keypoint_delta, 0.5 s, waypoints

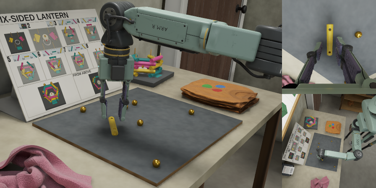R -43 356 861, 0 100 0, 98 0 18, 32. Base. Camera 415, 3 33 94, 100 -8 0

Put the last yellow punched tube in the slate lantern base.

R502528502508500501491500498
